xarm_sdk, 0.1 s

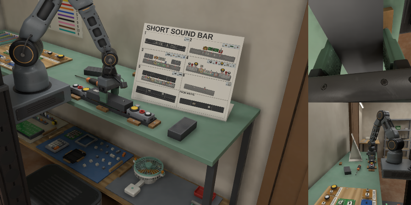R 278 -243 47, -5 0 -100, -100 -2 5, 59. Base. Camera -635 -1152 695, 72 52 -46, 60 -80 4
arm.set_servo_cartesian([278.2, -243.1, 47.0, 177.2, 0.3, -88.8])
arm.set_gripper_position(536)
base.move(0.0, 0.0, 0.0)

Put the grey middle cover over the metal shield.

arm.set_servo_cartesian([277.3, -243.0, 46.0, 177.7, 0.3, -88.8])
arm.set_gripper_position(449)
base.move(0.1, 0.0, 0.0)
